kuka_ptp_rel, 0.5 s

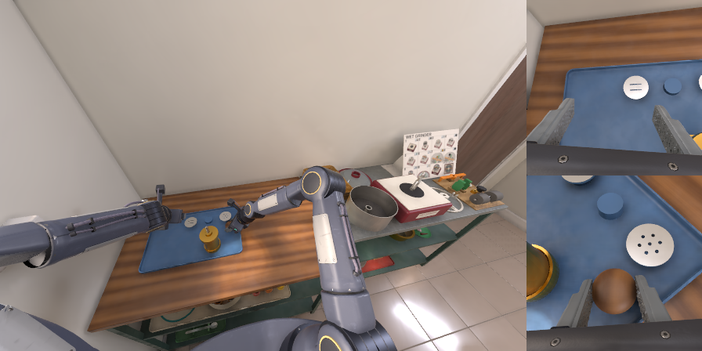R joints -2 62 13 90 -4 8 129, 578 31 32, 34 52 -79, 84 -54 0, 46. L joints 12 25 18 112 -91 30 -116, 556 247 193, 63 12 -76, -7 -98 -21, 88. Torso joints 510. Base. Camera 57 -18 754, 75 -16 -64, -21 -98 0

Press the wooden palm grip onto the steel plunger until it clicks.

R: PTP_REL {A1 -4.82, A2 -11.02, A3 0.47, A4 2.12, A5 -1.21, A6 8.88, A7 6.41}
R: GRIP(33.6)
L: PTP_REL {A1 0.00, A2 -0.05, A3 0.03, A4 -0.01, A5 0.13, A6 0.01, A7 -0.12}
